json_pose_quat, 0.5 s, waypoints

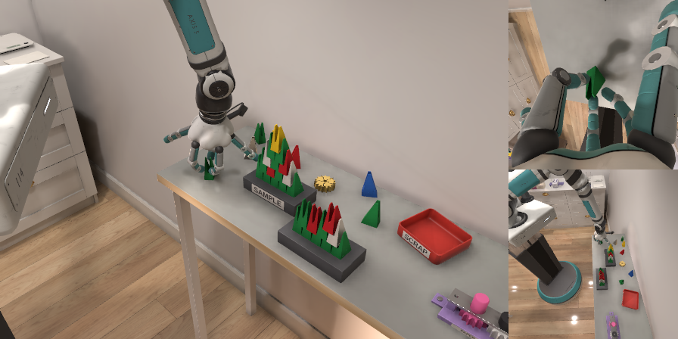R 415 390 46, -10 23 -97, -34 -92 -18, 29, tips 0 -23 147, 111 -36 131, 13 18 146, -13 18 147, -113 -37 129. Base. Camera 352 -503 652, 16 80 -58, 98 -20 -2
{"arm": {"position": [0.415, 0.390, 0.046], "rotation": [0.106, -0.978, 0.168, 0.070], "gripper": 0.029, "thumb": [0.000, -0.023, 0.147], "index": [0.111, -0.036, 0.131], "middle": [0.013, 0.018, 0.146], "ring": [-0.013, 0.018, 0.147], "little": [-0.113, -0.037, 0.129]}, "base": [0.000, 0.000, 0.000]}

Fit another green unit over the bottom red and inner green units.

{"arm": {"position": [0.415, 0.390, 0.045], "gripper": 0.011, "thumb": [0.000, -0.013, 0.147], "index": [0.113, -0.037, 0.129], "middle": [0.008, 0.011, 0.147], "ring": [-0.007, 0.010, 0.147], "little": [-0.112, -0.036, 0.129]}}
